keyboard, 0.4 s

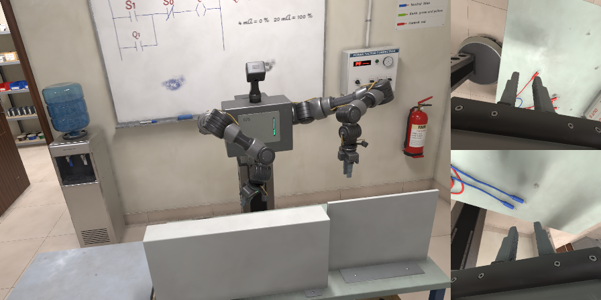R 20 825 1311, -35 88 33, -69 0 -73, 28. L 506 749 1372, 0 100 0, 9 0 -100, 24. Base. Camera 960, -4 39 92, 100 9 0

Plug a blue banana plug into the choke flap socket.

R> a1 f58 w27 i3 q34 j6
